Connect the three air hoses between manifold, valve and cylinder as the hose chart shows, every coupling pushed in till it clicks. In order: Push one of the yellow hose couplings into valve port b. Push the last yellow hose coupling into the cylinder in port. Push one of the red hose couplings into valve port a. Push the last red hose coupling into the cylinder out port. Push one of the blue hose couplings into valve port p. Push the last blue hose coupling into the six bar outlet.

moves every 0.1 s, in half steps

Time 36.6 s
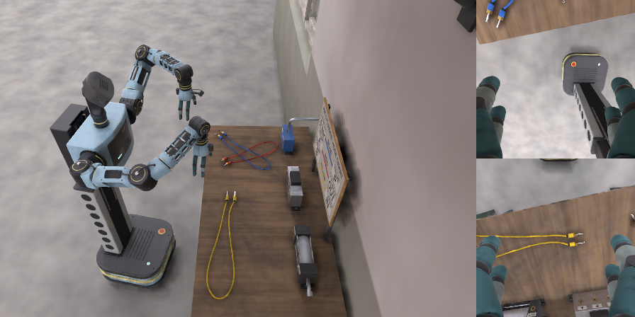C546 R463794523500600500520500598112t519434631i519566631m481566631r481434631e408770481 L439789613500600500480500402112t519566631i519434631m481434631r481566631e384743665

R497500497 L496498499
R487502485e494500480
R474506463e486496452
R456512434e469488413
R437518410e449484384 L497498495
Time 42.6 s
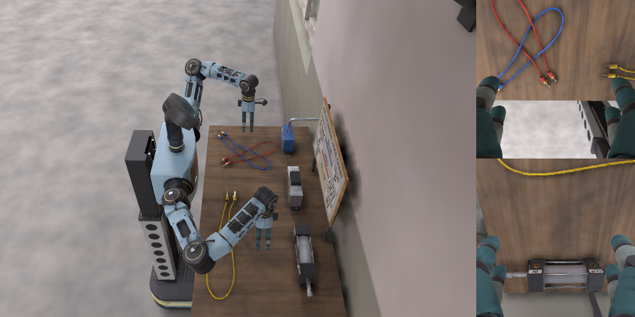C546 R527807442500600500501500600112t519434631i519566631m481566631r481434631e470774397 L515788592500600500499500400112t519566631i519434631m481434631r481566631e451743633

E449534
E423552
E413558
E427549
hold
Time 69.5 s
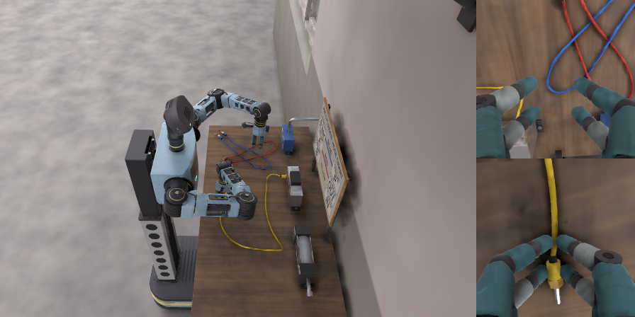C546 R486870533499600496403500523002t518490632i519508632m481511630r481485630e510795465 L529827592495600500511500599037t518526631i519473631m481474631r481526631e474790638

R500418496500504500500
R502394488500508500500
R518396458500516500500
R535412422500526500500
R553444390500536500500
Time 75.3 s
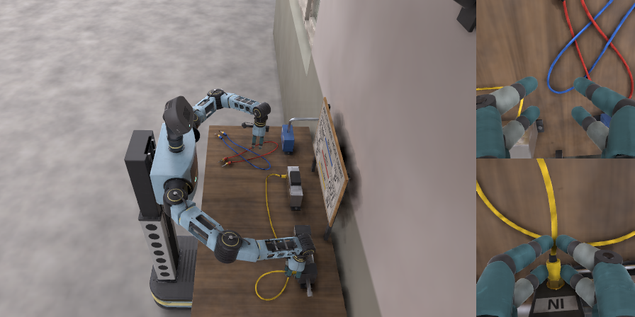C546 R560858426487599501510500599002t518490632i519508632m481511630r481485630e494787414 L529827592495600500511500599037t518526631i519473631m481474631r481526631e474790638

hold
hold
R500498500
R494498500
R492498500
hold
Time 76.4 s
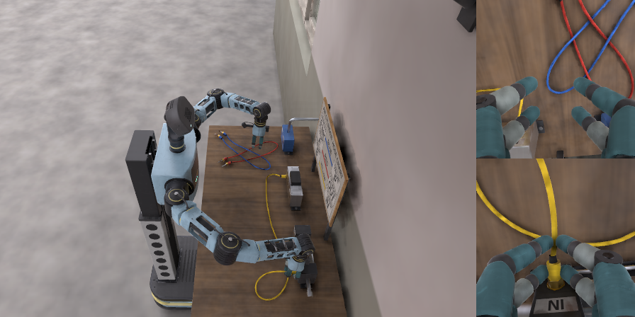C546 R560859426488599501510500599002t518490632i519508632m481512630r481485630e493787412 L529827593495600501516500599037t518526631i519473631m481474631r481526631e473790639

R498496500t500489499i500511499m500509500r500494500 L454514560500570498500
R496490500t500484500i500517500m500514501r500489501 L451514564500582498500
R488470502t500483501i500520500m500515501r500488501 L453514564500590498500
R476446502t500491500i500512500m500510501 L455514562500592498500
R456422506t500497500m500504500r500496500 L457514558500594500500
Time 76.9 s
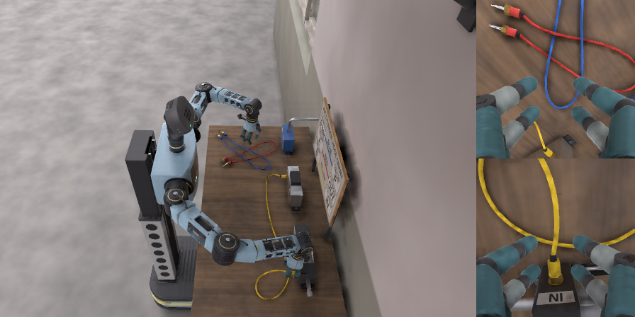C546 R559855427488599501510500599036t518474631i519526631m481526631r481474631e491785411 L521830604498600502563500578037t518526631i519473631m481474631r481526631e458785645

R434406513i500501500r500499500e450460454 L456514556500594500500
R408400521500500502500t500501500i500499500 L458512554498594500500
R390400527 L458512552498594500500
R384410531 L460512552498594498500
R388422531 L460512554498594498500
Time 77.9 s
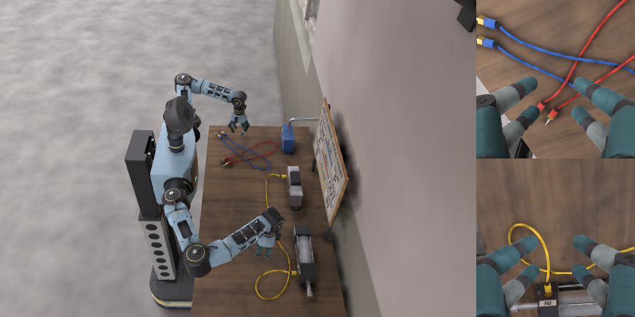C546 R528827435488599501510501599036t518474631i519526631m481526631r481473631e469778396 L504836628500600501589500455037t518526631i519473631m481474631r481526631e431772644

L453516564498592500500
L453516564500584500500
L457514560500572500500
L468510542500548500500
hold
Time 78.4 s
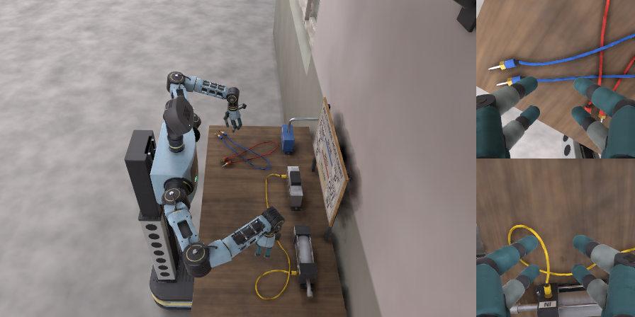C546 R528827435487599501510500599036t518474631i519526631m481526631r481473631e469778396 L496839639500600500557499418037t518526631i519473631m481474631r481526631e422767641

hold
L496500502
hold
hold
B500499500
B500492500
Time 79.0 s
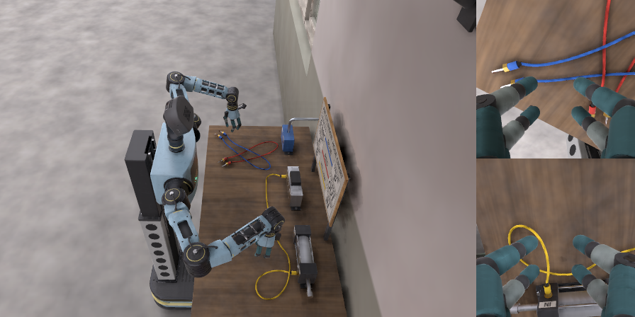C546 R528827435487599501510501599036t518474631i519526631m481526631r481473631e469778396 L496840640500600500555500416037t518526631i519473631m481474631r481526631e421767640

B500479500
B500464501
L498492486502502500500 B500453501
B499446500
B499445500
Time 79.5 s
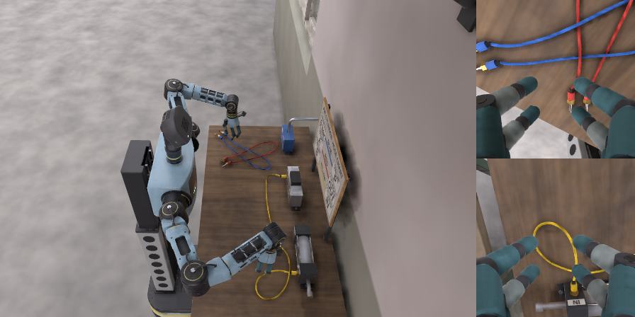C546 R528827414487599501510500599036t518474631i519526631m481526631r481473631e468778376 L495839619500600500554500416037t518526631i519473631m481474631r481526631e420767620

B500448501
B500456501
B500468500
B500482500
hold
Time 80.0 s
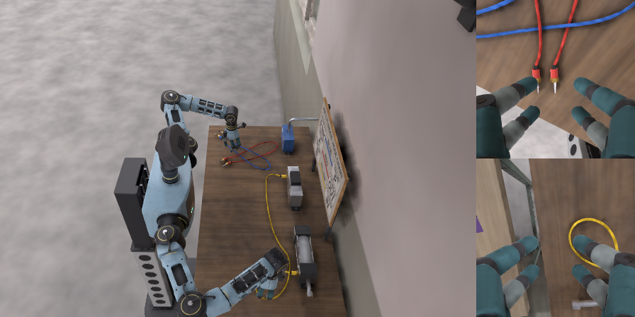C546 R527827394487599501510500600036t518474631i519526631m481526631r481473631e469778355 L495839598500600500554500416037t518526631i519473631m481474631r481526631e420767599

hold
hold
hold
hold
hold
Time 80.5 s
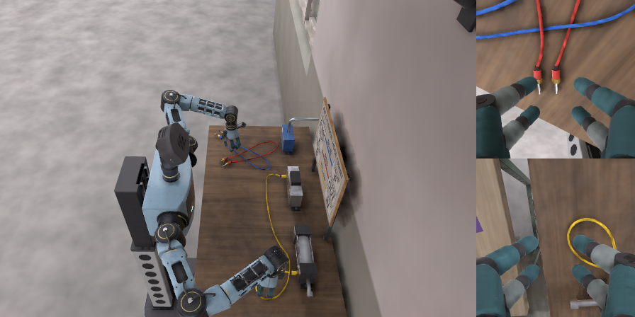C546 R527827395487599501510501600036t518474631i519526631m481526631r481473631e468778355 L495840599500600500554500416037t518526631i519473631m481474631r481526631e420767600

hold
hold
hold
L498520500500502500500t500495500i500505500m500504500r500496500
L498542498502504498500
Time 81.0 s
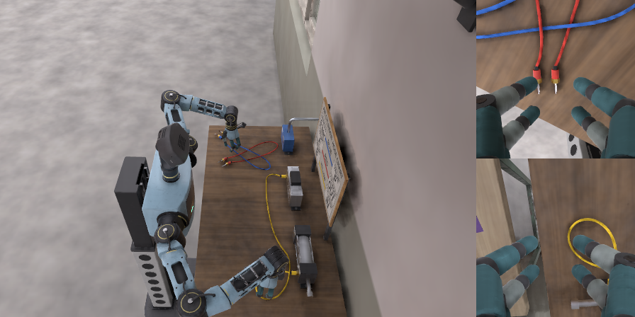C546 R527827394487599501510501600036t518474631i519526631m481526631r481473631e468778355 L495840599500600500554500416035t518525631i519474631m481475631r481526631e420767600

L500568498502506498500m500504500r500496500
L500586500502508496500t500496499i500506499m500506499r500494499
L500598502502510496500t501500500i500501500m500501500r500498500
L498602500504510494500
L498596500504508494500t500501501r500501501
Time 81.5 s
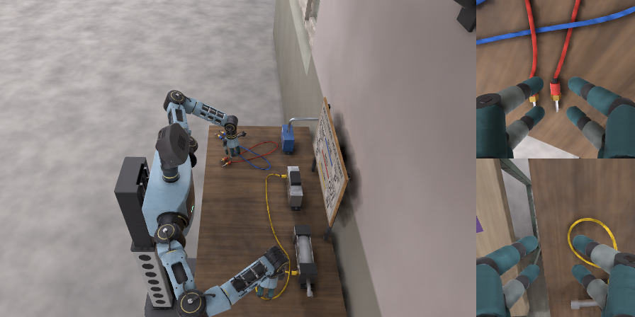C546 R527827394487599501510500600036t518474631i519526631m481526631r481473631e468778355 L495857599502600501550500413025t519521631i519480631m481480631r481521630e425769601

L498586498
L498568498
L498552500
L498532500
hold
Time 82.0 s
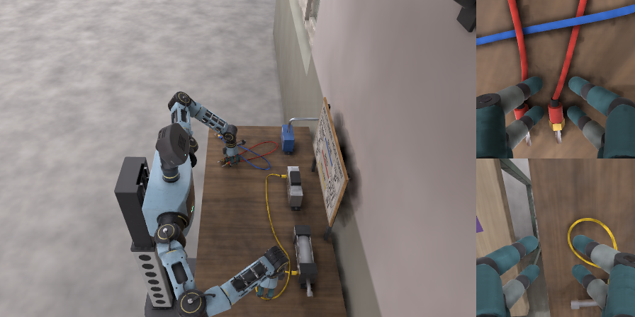C546 R527827394487599501510500600036t518474631i519526631m481526631r481473631e468778355 L496870599504600502548500412026t519521632i519479631m481479631r481521631e431772603

hold
L496506500
hold
hold
Lt500494499i500504500m500504500r500496500
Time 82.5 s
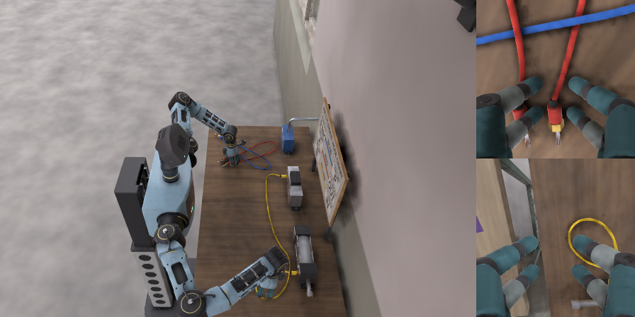C546 R527827394487599501510500600036t518474631i519526631m481526631r481473631e468778355 L496870599504600502548500412026t519521631i519479631m481478631r481521631e431772603

hold
Lt500494499i500504500
Lt500495500i500504500m500504500r500496500
Li500504500m500504500r500496500
Lt500496500i500504500m500499500r500501500
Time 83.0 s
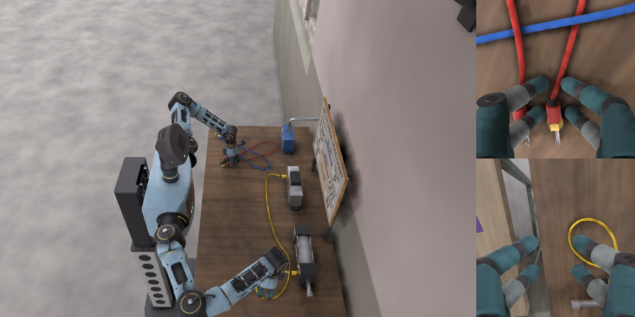C546 R527827394487599501510500600036t518474631i519526631m481526631r481473631e468778355 L495870599504600502548500412013t519513631i519484631m481481631r481519631e431772603

Lt500496500i500504500r500501500
Lt500495500i500504500
L498504502t500496500i500504500
Lt500495500i500504500r500502501
Lt500495500i500504500
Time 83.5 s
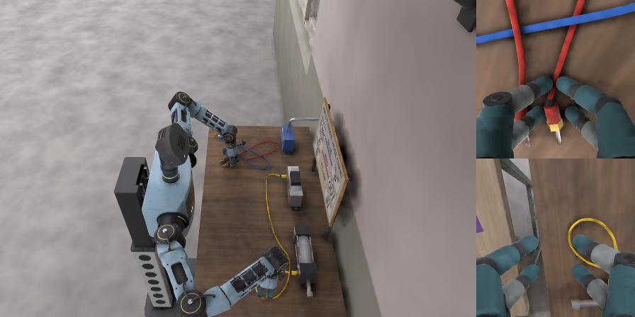C546 R527827394487599501510500600036t518474631i519526631m481526631r481473631e468778355 L495871599504600502548500412003t519508632i519489631m481481630r481519630e431772603

Lt500494500i500505500
Lt500493500i500501500
Lt500497498i500504498m500501500r500499500
Lt500490495i500514494m500511497r500488497
Lt500484491i500525488m500521492r500478492
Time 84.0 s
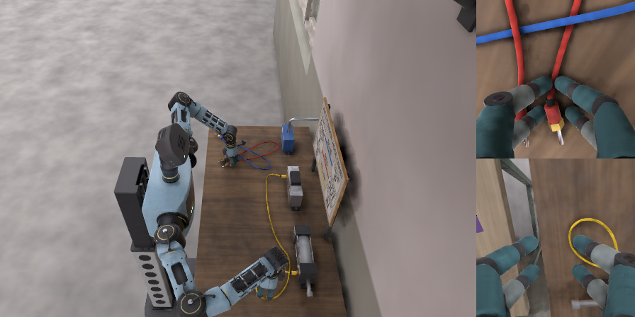C546 R527827394487599501510500600036t518474631i519526631m481526631r481473631e468778355 L496870599504600502548500412002t519507632i519489632m481482630r481519631e431772603

Lt500480489i500529484m500525489r500473488
Lr500479490
hold
hold
L498480502e488500498
L498452502
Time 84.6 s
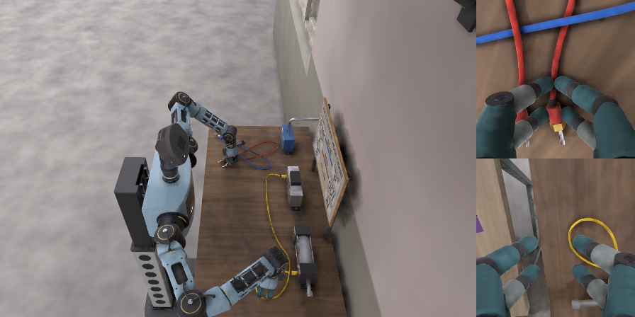C546 R527827394487599501510500600036t518474631i519526631m481526631r481473631e468778355 L495870599504600502548500412000t519506632i519490631m481486629r481513629e430772603

L500416498500490500500
L504392490500478500500
L518394466500454502500
L536412440500434502500
L550444422498418502500
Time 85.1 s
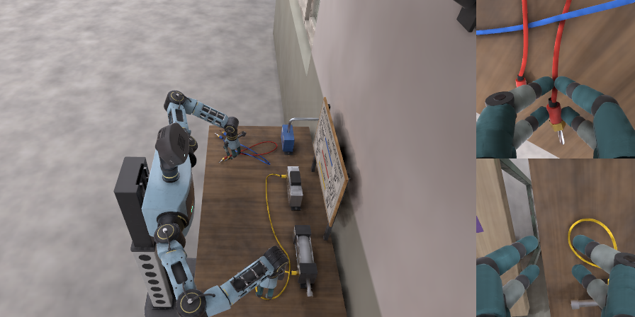C546 R527827394487599501510500600036t518474631i519526631m481526631r481473631e468778355 L498852595503600503565500424000t519506632i519490631m481486629r481513629e426769602

L558470412498410502500
L558488410498408502500
L556496410500408500500
L552500414500408500500
L550500416500406500500
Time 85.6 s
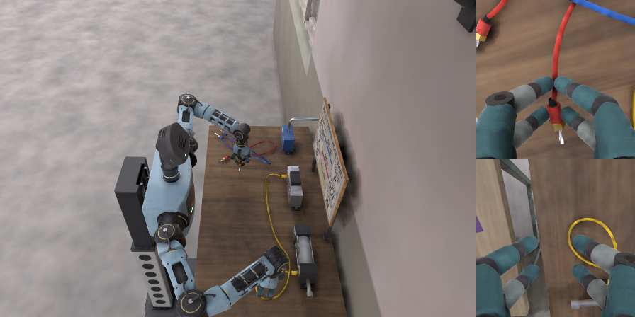C546 R528827394487599501510501600036t518474631i519526631m481526631r481473631e468778355 L508849579500600503595501470000t519506632i519490631m481486629r481513629e440777605

L550500418498406500500
L550500420498406498500
L550500420500406498500
L550500420500408498500
L550500420500408498500
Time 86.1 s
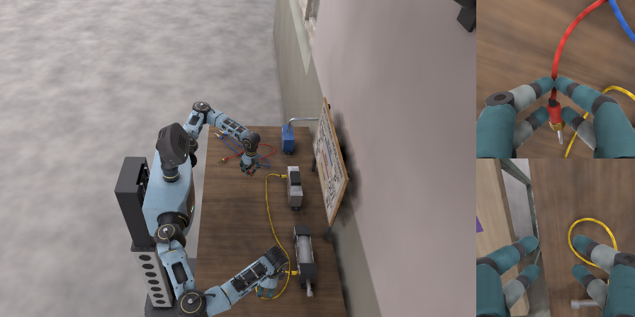C546 R527827394487599501510501600036t518474631i519526631m481526631r481473631e468778355 L520849562498600502592501539000t519506632i519490631m481486629r481513629e458788603

L552500418498408498500e588540468
L552500416498406498500e588536462
L554500414500406498500e588534456
L556502410500406498500e590538446
L560506408500408498500e588536440
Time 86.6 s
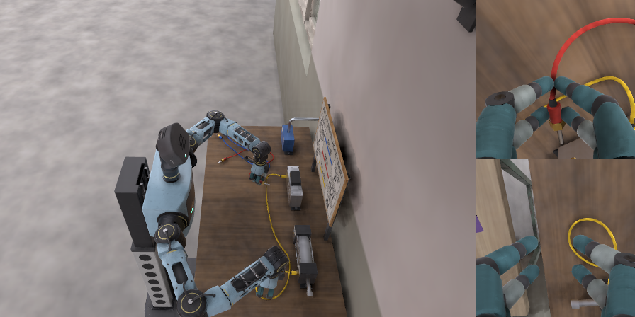C546 R527827394487599501510501600036t518474631i519526631m481526631r481473631e468778355 L531850545498600501550500587000t519506632i519490631m481486629r481513629e475795596

L566522412500412496500
L570538424500420496500
L562552448500442496500
L550556470500466498500
L530542488500484498500
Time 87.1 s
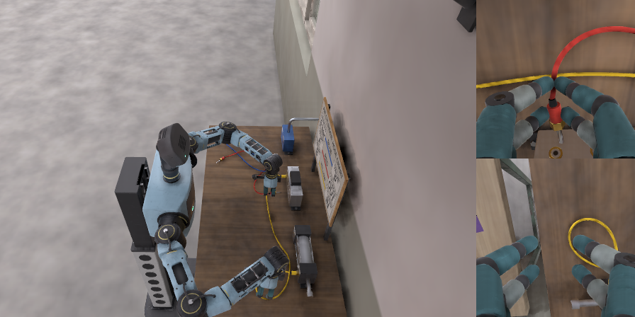C546 R528827394487599501510500600036t518474631i519526631m481526631r481473631e468778355 L544857531498600500504500600000t519506632i519490631m481486629r481513629e489802583

hold
hold
hold
hold
hold
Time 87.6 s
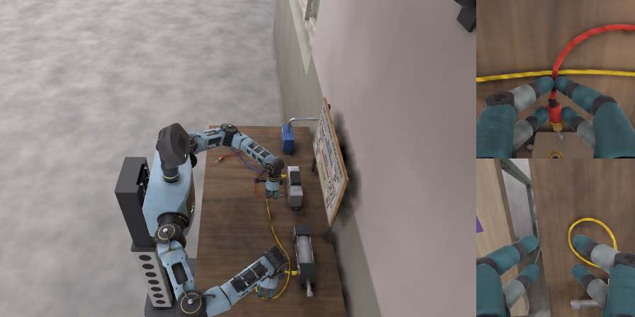C546 R527827394487599501510500600036t518474631i519526631m481526631r481473631e468778355 L546860530499600500501500600000t519506632i519490631m481486629r481513629e490804582

hold
L498500502
L498500504
hold
hold
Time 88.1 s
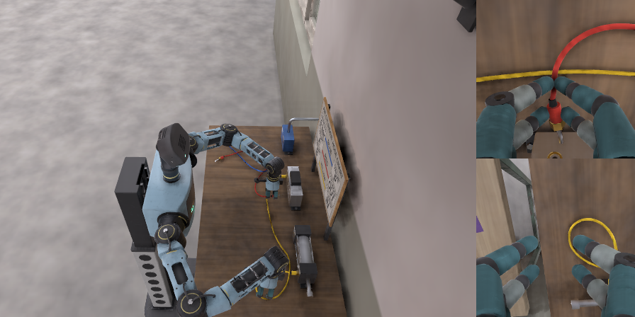C546 R527827394487599501510500600036t518474631i519526631m481526631r481473631e468778355 L546860531499600500501500600000t519506632i519490632m481486629r481513629e489804582

hold
hold
hold
hold
hold
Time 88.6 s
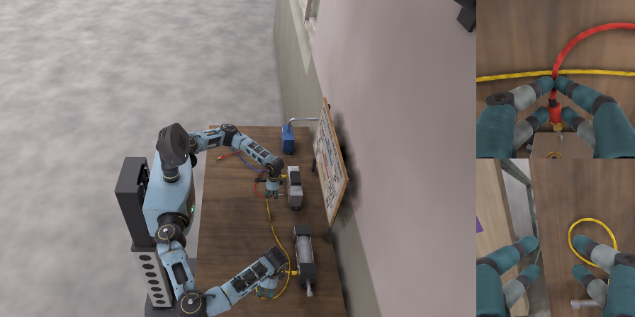C546 R527827394487599501510500600036t518474631i519526631m481526631r481473631e468778355 L546860531499600500501500600000t519506632i519490632m481486629r481513629e489804582

hold
hold
hold
hold
hold
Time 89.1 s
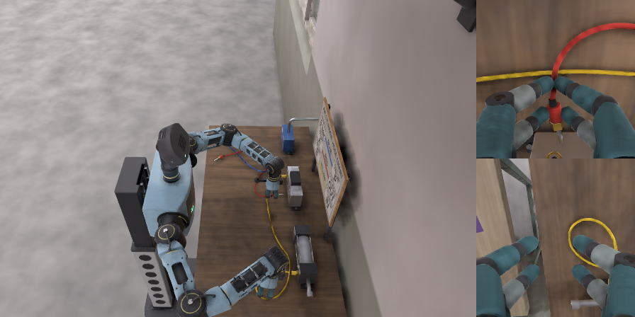C546 R527827394487599501510500600036t518474631i519526631m481526631r481473631e468778355 L546860531499600500501500600000t519506632i519490632m481486629r481513629e489804582

hold
hold
L506496502500510500500
L514494504500520502500
L520492504500528504500
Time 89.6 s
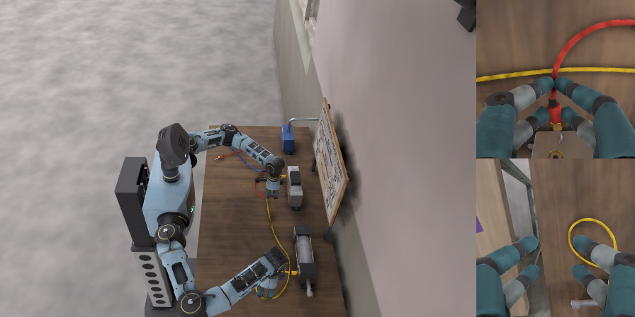C546 R527827394487599501510500600036t518474631i519526631m481526631r481473631e468778355 L547860531499600500505500600000t519506632i519490632m481486629r481513629e490803582

L522492504500530504500
L524494502
L526494502500512500500
L526496500
L524498500
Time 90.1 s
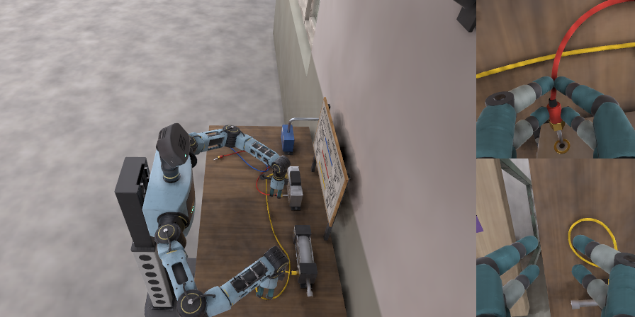C546 R527827394487599501510500600036t518474631i519526631m481526631r481473631e468778355 L552859531497600501519500598000t519506632i519490632m481486629r481513629e493803578

L524498500
L524498500
L526498500500494498500
L526500500500490498500
L528498500500488496500
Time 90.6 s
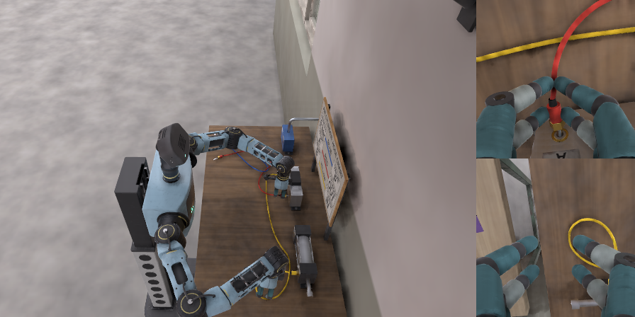C546 R527827394488599501510500600036t518474631i519526631m481526631r481473631e468778355 L557859531497600501517500599000t519506632i519490632m481486629r481513629e496803575

L528500500500490496500
L528498500
L528500500
hold
hold
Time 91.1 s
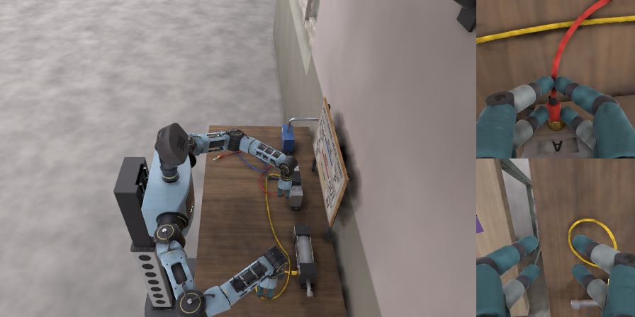C546 R527827394488599501510500600036t518474631i519526631m481526631r481473631e468778355 L561859531498600501513500599000t519506632i519490632m481486629r481512629e498802572

hold
hold
L508498500498498500500
hold
hold
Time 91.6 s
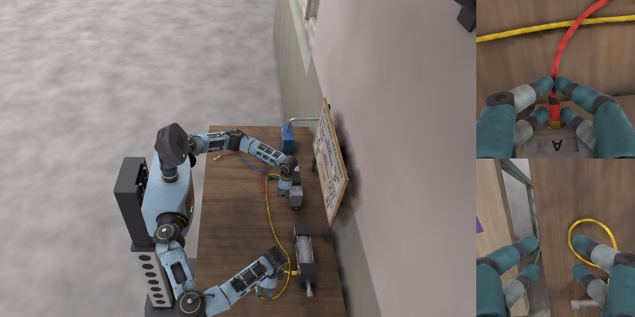C546 R527827394488599501510500600036t518474631i519526631m481526631r481473631e469778355 L561859531498600500513500599000t519506632i519490632m481486629r481512629e498802572

L508500500500498498500
hold
L500500500
L492498500
hold
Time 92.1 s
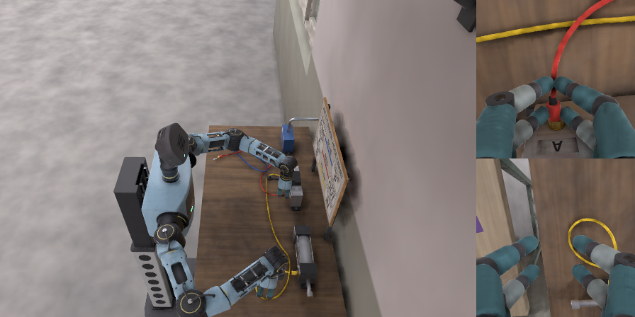C546 R527827394487599501510500600036t518474631i519526631m481526631r481473631e469778355 L561859531498600500513500599000t519506632i519490632m481486629r481512629e498802572

L492498500
hold
hold
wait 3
L496500500t500481490m500520491
L498498500t500490493i500518490m500513494r500488494
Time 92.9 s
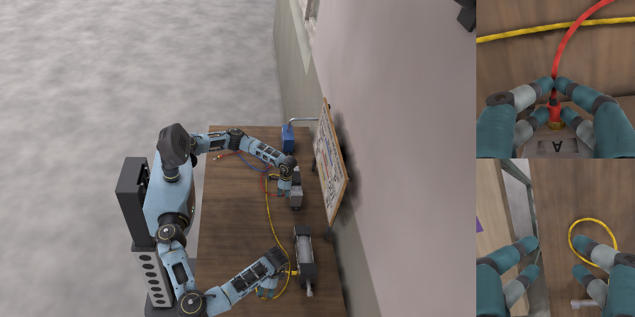C546 R528827394487599501510500600036t518474631i519526631m481526631r481473631e468778355 L561859531499600500512500599000t519506632i519490632m481486629r481512629e497802573

Lt500507498i500499497m500499499r500503499
L496492500t500519500i500485500m500489502r500513502
L488470502t500519500i500482500m500488502r500514502
L476444504500502500500t500515500m500489502r500512502
L454416514500514500500t500505500i500493500m500495501r500506501
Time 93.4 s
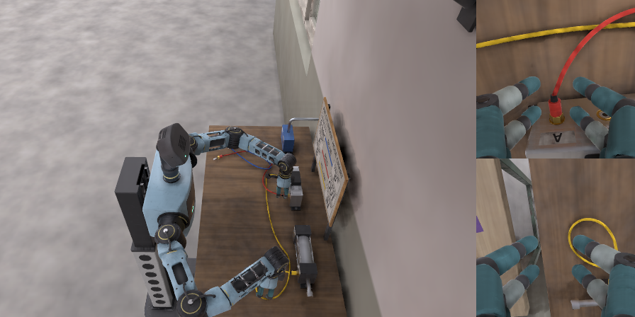C546 R527827394487599501510500600036t518474631i519526631m481526631r481473631e468778355 L558853531499600500513500599035t519527631i519475631m481475631r481525631e497801575

L432400528500530500500m500498500r500502500
L406404550500552500500
L388418571500570502500
L380442591500584502500
L383464605500590502500
